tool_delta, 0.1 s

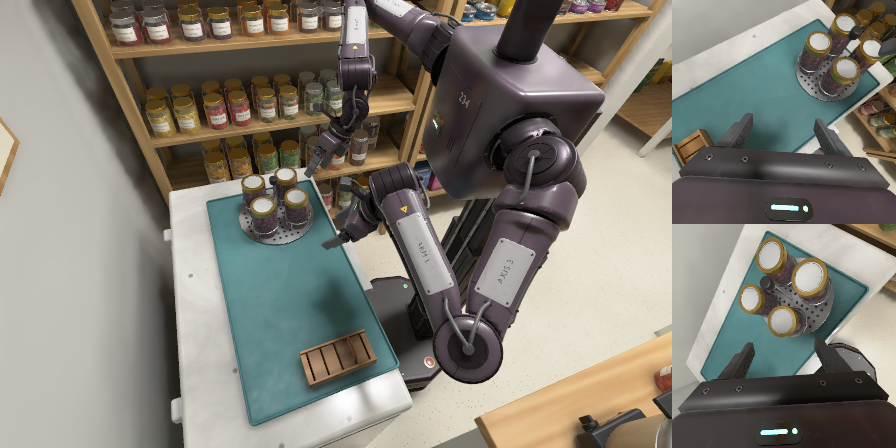R -12 644 742, -44 88 -15, 43 36 83, 86. L 39 643 516, -55 81 19, 33 0 94, 88. Base. Camera 1729, 5 77 64, 100 -7 0

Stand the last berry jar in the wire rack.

done
